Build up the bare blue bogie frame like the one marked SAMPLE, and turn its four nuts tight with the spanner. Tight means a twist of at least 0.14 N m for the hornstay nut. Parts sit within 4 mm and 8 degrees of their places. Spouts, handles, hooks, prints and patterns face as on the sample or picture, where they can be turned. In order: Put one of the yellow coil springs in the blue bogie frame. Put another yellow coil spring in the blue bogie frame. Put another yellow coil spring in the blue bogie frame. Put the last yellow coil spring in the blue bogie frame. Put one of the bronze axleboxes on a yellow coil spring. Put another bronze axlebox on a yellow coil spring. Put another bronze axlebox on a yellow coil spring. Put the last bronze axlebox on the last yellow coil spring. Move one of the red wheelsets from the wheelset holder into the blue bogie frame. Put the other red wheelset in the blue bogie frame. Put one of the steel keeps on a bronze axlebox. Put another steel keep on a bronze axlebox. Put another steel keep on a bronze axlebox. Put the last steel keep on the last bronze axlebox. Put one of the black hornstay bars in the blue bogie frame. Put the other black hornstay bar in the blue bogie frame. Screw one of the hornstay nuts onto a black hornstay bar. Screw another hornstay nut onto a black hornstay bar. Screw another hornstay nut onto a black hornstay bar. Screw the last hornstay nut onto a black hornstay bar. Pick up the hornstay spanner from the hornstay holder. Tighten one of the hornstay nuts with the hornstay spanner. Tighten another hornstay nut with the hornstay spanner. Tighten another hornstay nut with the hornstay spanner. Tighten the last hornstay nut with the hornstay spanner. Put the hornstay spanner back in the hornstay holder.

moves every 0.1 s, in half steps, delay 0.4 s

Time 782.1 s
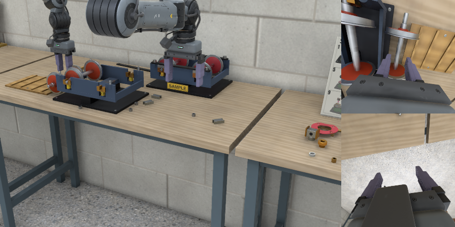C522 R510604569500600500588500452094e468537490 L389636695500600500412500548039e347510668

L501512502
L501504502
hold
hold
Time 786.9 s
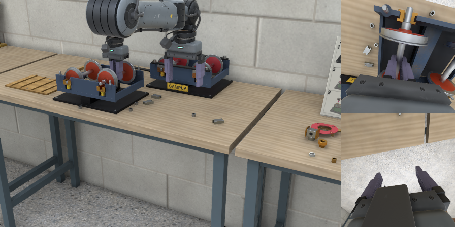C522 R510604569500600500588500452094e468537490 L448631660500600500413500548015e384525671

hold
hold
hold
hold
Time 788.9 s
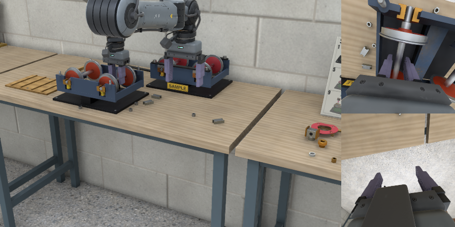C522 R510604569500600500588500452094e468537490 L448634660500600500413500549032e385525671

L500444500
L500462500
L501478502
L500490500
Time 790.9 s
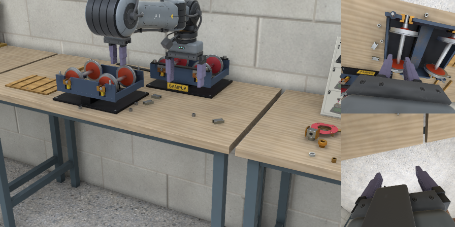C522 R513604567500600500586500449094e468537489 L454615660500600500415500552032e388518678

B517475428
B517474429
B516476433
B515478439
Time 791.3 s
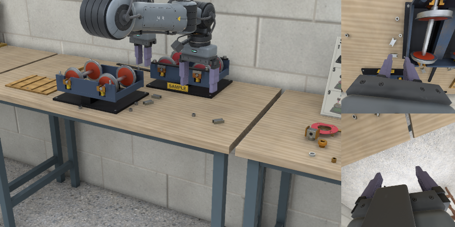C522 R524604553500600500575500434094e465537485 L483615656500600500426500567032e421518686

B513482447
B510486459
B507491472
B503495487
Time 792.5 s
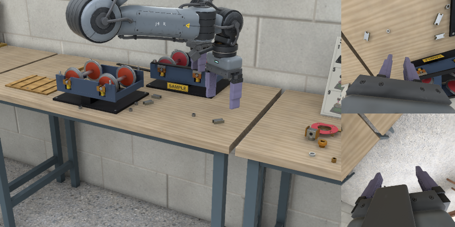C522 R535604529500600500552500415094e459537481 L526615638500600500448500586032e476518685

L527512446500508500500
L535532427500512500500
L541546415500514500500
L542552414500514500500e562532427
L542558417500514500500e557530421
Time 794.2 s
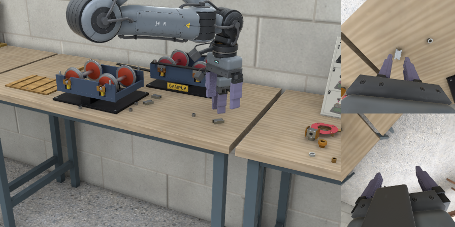C522 R535604529500600500552500415094e459537481 L543642604500600500468500595032e499533650

L498500501
hold
L498500501
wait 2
L502516499498502501500
L502532499498504501500
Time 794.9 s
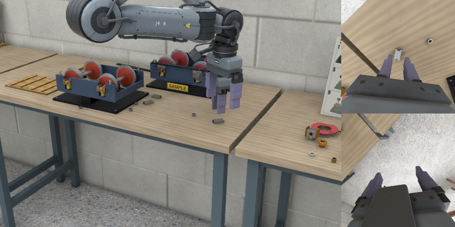C522 R535604529500600500552500415094e459537481 L542642604500600500468500595032e499533651

L502538499
L501536502
L500526500
L498516501500500500483
L502508499
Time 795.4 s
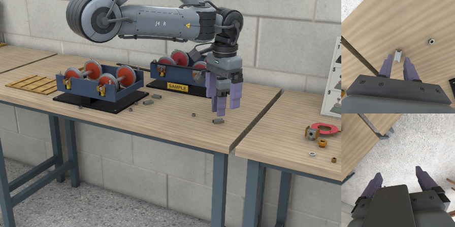C522 R535604529500600500552500415094e459537481 L543647604500600500470500595032e499535647

L500506500
hold
L500500500
hold
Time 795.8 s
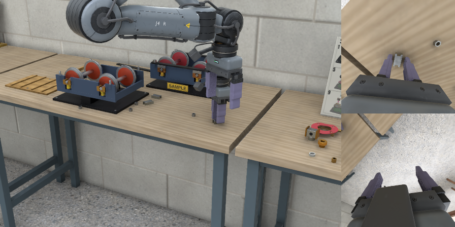C522 R535604529500600500552500415094e459537481 L543652604500600500470500595032e498537644

hold
hold
hold
L500486500
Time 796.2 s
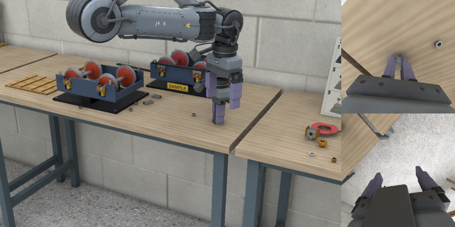C522 R535604529500600500552500415094e459537481 L543653604500600499470500595019e498537644

L497472504
L480462519502506499500e493480550
L460454537502514499500
L440454554501518502500
L428458567499520503500
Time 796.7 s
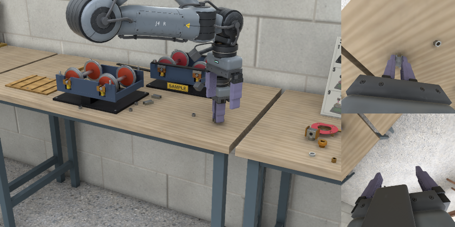C522 R535604528500600500552500415094e459537481 L542650604500600499470501595019e498536647

L423462569498522501500e447462591
L423464569500522500500e445458583
L425466568500522500500e439458575
L422468568500522500500e434456570
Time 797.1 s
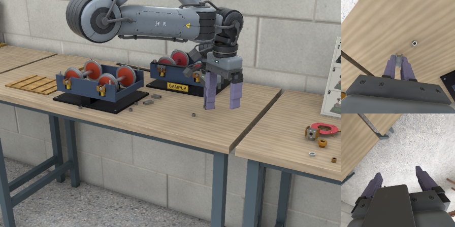C522 R535604529500600500552500415094e459537481 L531640615500600500482500598019e491530665

L421470570500522500500
L421470570500522500500
L421470570500520500500
L421472570500520500500e415448544
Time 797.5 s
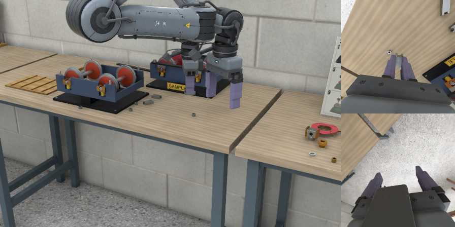C522 R535604529500600500552500415094e459537481 L514632631500600500499500600019e478520682

L422472572500522500500e416444537
L422472572500522500500
L421474570500522500500
L421476570500522500500
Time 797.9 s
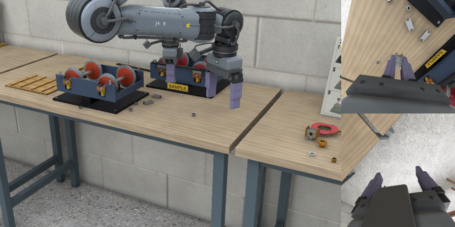C522 R535604529500600500552500415094e459537481 L496626647500600500515500599019e459510695

L422478572500520500500
L421480570500520500500
L423486569501522502500
L431494563503520501500
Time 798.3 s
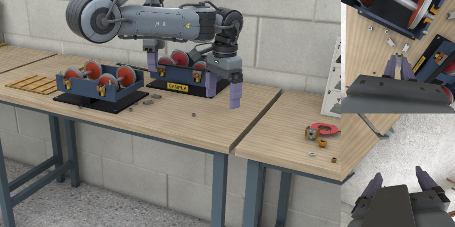C522 R535604529500600500552500415094e459537481 L479620663500600500531500595019e437498700

L453514545502514499500
L474530524500508500500
L491530509
L498522501
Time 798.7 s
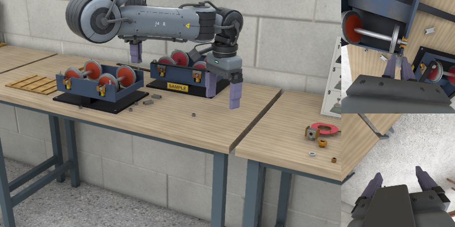C522 R535604529500600500552500415094e459537481 L463617678500600500546500589019e417489697

L500512500
L500506500
hold
hold
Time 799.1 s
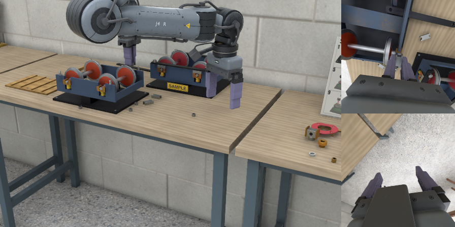C522 R535604529500600500552500415094e459537481 L459622681500600500549500587019e418491697

hold
L500504500
L498508501501500502500
L498516501
L500522500
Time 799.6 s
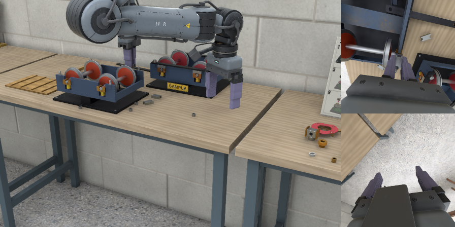C522 R535604529500600500552500415094e459537481 L459623681500600500549500587019e419491697

L502522499
L500518500
L500510500
hold
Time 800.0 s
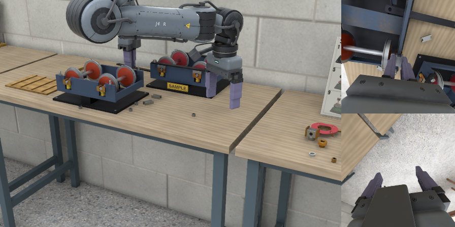C522 R535604529500600500552500415094e459537481 L459627681499600501549500587019e421493697

hold
L500500500500500500510
L500500500500500500503
L500496500
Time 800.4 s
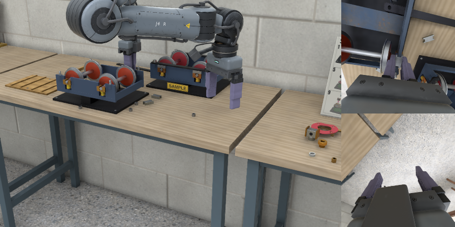C522 R535604529500600500552500415094e459537481 L459629681499600501549500587019e423495698

L500482500
L500466500
L500448500
L504438498500500500512
L518456491501500502500
L536486482502502504500
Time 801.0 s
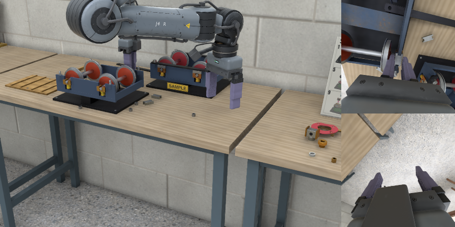C522 R535604529500600500552500415094e459537481 L459625681499600501549500587022e420493697

L561506470503502505500
L573518462502502508500
L576530460504502507500e611546512
L573542462504502507500e613550502
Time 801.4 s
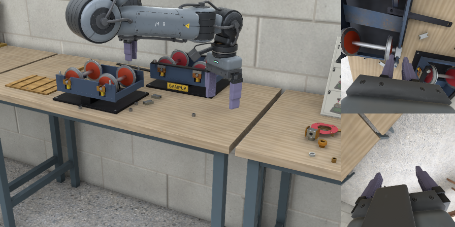C522 R535604529500600500552500415094e459537481 L463616679498600502549499587034e418490697

L559560471504502507500e605556491
L544574476504502507500e590560480
L526576485503502505500e568554475
L513568494504502503500
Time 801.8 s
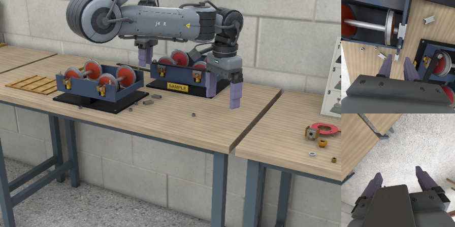C522 R535604529500600500552500415094e459537481 L479623671493600504551500586034e441500699

L502546499
L500524500501500502500
L499512503
L501506502
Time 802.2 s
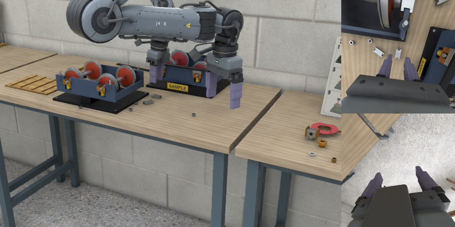C522 R535604528500600500552500415094e459537481 L486640667489599507552500585034e456512694

L499502498
hold
hold
hold
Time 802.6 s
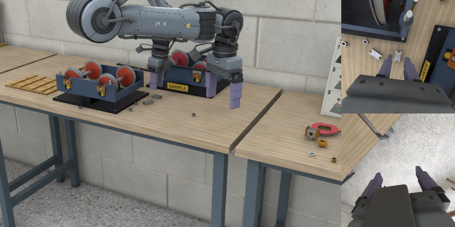C522 R535604529500600500552500415094e459537481 L486642667488599507552500586034e458514693

L502516499
L502530499
L502538499
L501536502
L500526500
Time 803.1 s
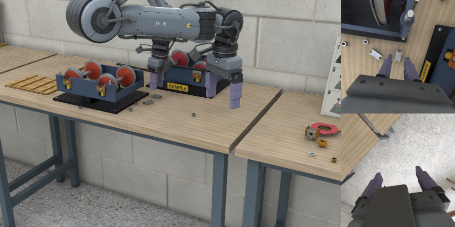C522 R535604529500600500552500415094e459537481 L486644667488599507552500586034e459515692

L500516500499502498481
L500508500
L498504501500500500500
hold
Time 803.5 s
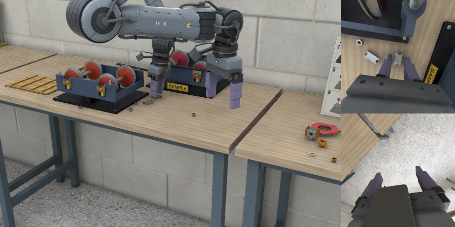C522 R535604529500600500552500415094e459537481 L486651667488599507552500586034e461520689

hold
hold
hold
hold
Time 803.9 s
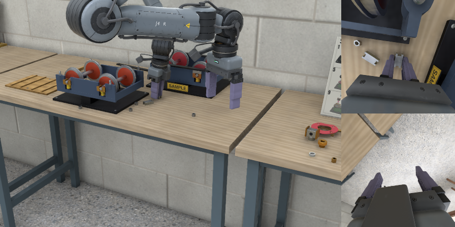C522 R535604529500600500552500415094e459537481 L486652667488599507552500585019e461521688

L501488502
L500470500
L497444499e487462524
L490424494500498500500
L478412486
L463414478
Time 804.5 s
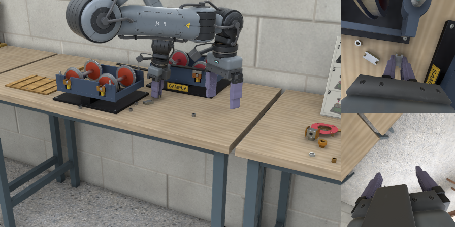C522 R535604528500600500552500415094e459537481 L486649667488599507552500585019e459519690

L447424470501498502500
L437434462e449466514
L425448457e446472509
L422460454500498500500e444480503
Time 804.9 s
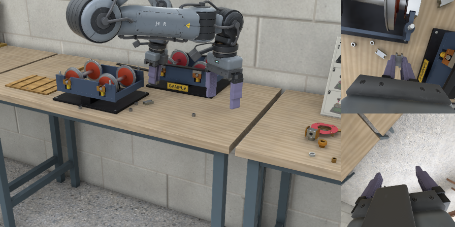C522 R535604529500600500552500415094e459537481 L481631664489599507552500586019e451508696

L415470450e442486500
L417476449498498501500e435492494
L415482450e427496487
L415486450500498500500
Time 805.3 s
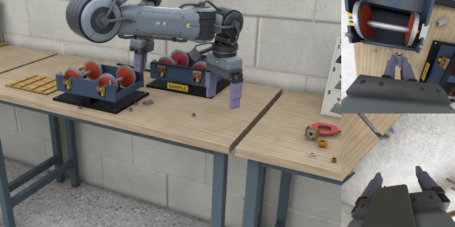C522 R535604529500600500552500415094e459537481 L466619656488599508550499586019e439502698

L419494453e431492483
L428506458e442496482
L451524473e469508486
L479538488e493522490
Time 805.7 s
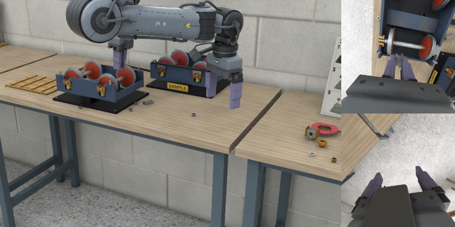C522 R535604529500600500552500415094e459537481 L447615645488599507549500587019e424500696

L496536496
L499524498500498500500
L500512500
L500506500
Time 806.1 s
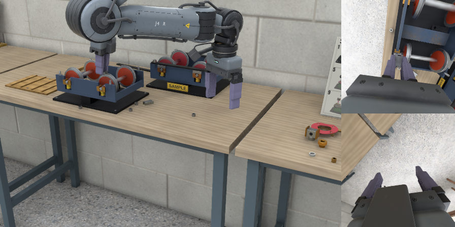C522 R535604529500600500552500415094e459537481 L436620639488599507549500587019e417502693

hold
hold
hold
L503502501499500498500
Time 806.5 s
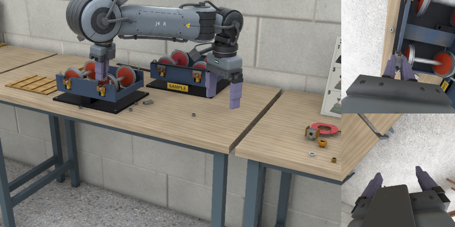C522 R535604529500600500552500415094e459537481 L436623638488599507548500588019e418505693

L503508501
L500516500
L499522498
L500522500
L501518502
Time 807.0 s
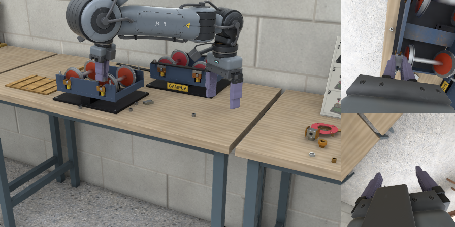C522 R535604529500600500552500415094e459537481 L436624639488599507548500588019e418505693

L498510501
hold
hold
L500500500500498500510
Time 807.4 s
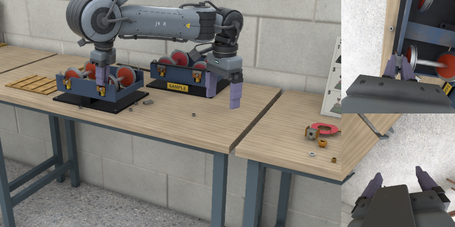C522 R535604529500600500552500415094e459537481 L436629638488599506548500587019e420508692

L500500500500498500503
L500496500500500500500
L500484500
L502468504
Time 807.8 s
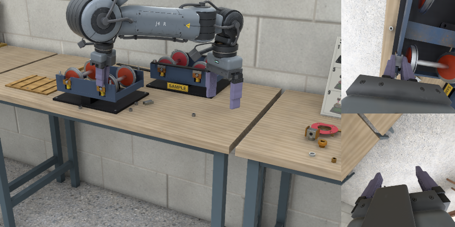C522 R535604529500600500552500415094e459537481 L436629638489599506548500588019e420509692

L499448503
L503434501500498500512
L518446505499488498500
L536470509498476496500
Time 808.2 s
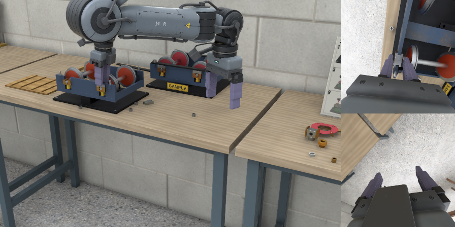C522 R535604529500600500552500415094e459537481 L436625638489599506548500588022e418506693

L549494514498468496500
L555510517499466498500
L559518520499466498500
L561522519498464496500
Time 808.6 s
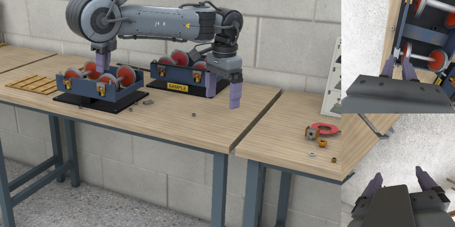C522 R535604529500600500552500415094e459537481 L440614639490599505539500592034e414499694

L558524518500464496500e537518506
L555526517500466496500e538518504
L557526516500466496500
L555528517500466496500
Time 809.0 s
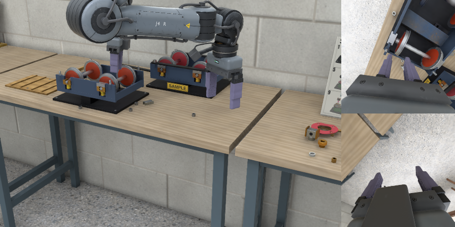C522 R535604529500600500552500415094e459537481 L452618643491600501514500599034e421503695

L553532516500466496500
L551536517502466495500
L547542515502466495500
L542546513500466496500
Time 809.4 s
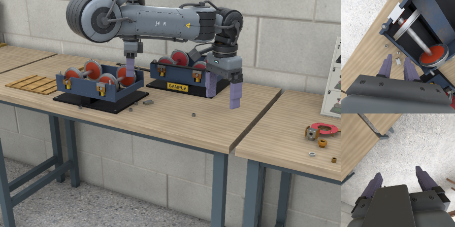C522 R535604529500600500552500415094e459537481 L465624647495600499488500599034e429507695

L532550511503466496500
L520552508503468496500
L509540505501480497500e515520490
L501524502
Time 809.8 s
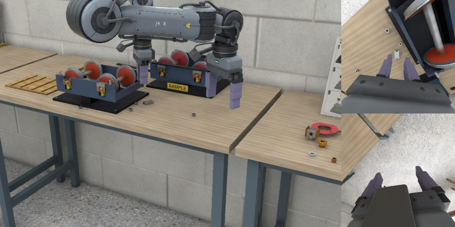C522 R535604529500600500552500415094e459537481 L475633650498600499462500593034e435514693

L501512502
L499506498
hold
hold
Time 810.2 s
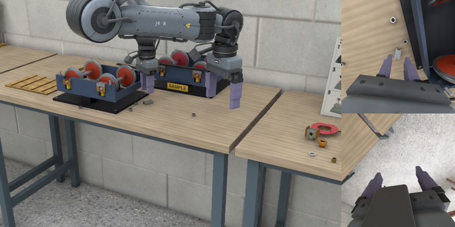C522 R535604529500600500552500415094e459536481 L478642651500600500448500585034e438519691

L501516497
L501532497
L500538496500502500500
L500534500
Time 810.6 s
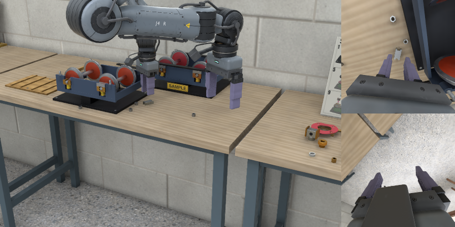C522 R535604529500600500552500415094e459536481 L478642651500600500448500586034e438519691

L500526500
L500516500500500500481
L498510501
hold
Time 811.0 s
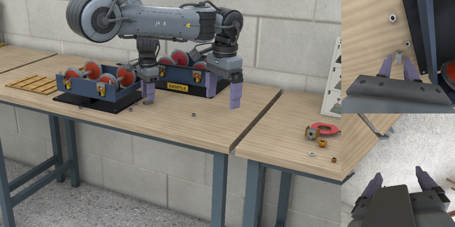C522 R535604528500600500552500415094e459536481 L478650651500600500449500586034e440524688

hold
hold
hold
hold
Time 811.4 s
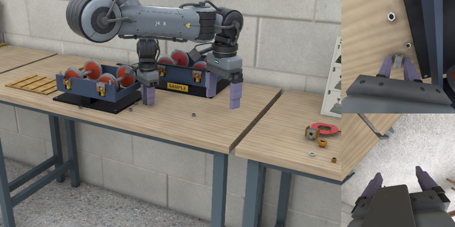C522 R535604529500600500552500415094e459536481 L478652651500600500449500586027e441525687

hold
L500488500
L500470500500502500500
L497442504500512500500
L492416506500524500500e477446531
L482402518500530500500e466430535
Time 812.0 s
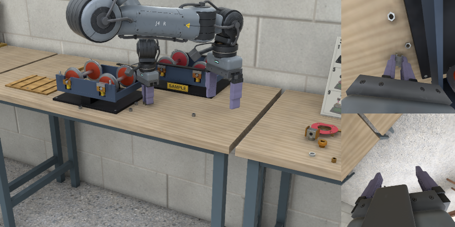C522 R535604528500600500552500415094e459536481 L478651651500600500449500586019e441525687

L470402526500534500500
L456414537500534500500
L443426548500534500500
L433440560500534500500
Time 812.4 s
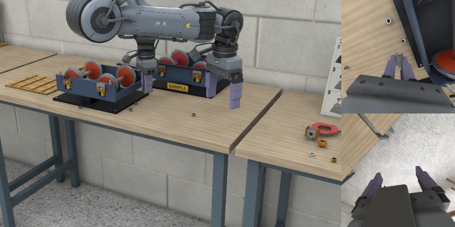C522 R535604529500600500552500415094e459537481 L477635653500600500463500593019e435514693

L425456566500534500500
L422472568500534500500
L421482570500534500500
L420490573500532500500
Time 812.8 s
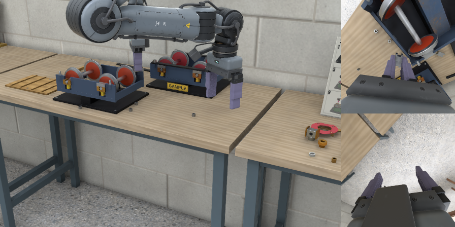C522 R535604529500600500552500415094e459537481 L465618663501600500488500599019e418496696

L420494573500532500500
L419498571501534502500
L419502571501534502500
L424508571502532499500
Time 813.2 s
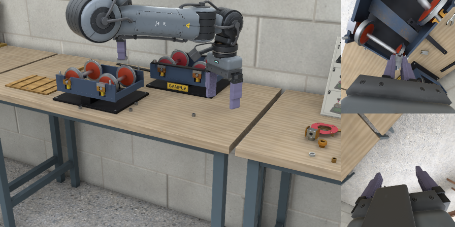C522 R535604529500600500552500415094e459537481 L448613679500600500513500599019e404483691

L427516565502530499500
L449530545500524500500
L476542523500514500500
L493536508500506500500
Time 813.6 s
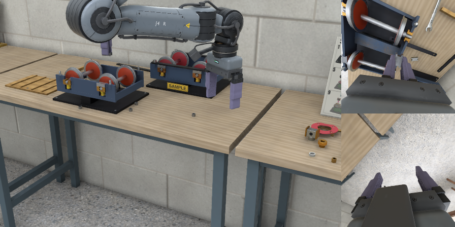C522 R535604529500600500552500415094e459537481 L430614695500600500537500593019e398476688

L496524500
L500512500
L503506501
hold
